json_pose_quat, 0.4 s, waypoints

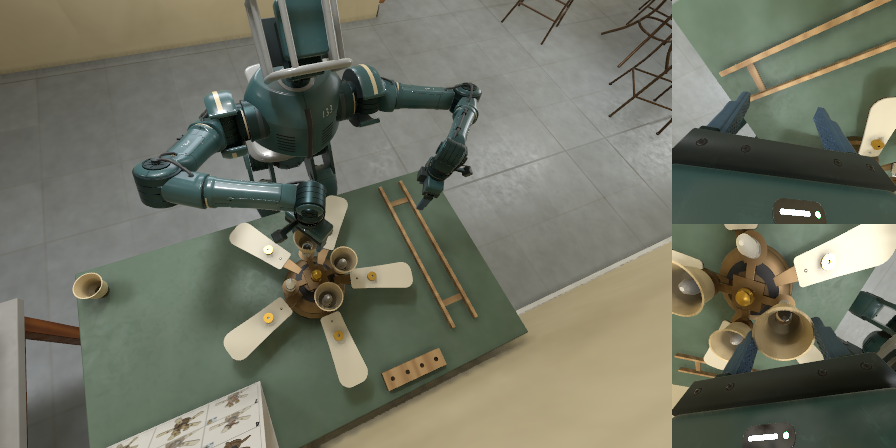R 423 -102 256, 0 0 -100, -86 -52 0, 72. L 376 305 196, 0 0 -100, 83 -56 0, 88. Base. Camera 715 -228 1024, -36 25 -90, 37 92 11
{"right": {"position": [0.423, -0.102, 0.256], "rotation": [0.001, 0.871, -0.492, 0.000], "gripper": 0.072}, "left": {"position": [0.376, 0.305, 0.196], "rotation": [0.000, -0.884, -0.467, 0.002], "gripper": 0.088}, "base": [0.000, 0.000, 0.000]}

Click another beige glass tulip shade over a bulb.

{"right": {"position": [0.422, -0.103, 0.224], "gripper": 0.062}}
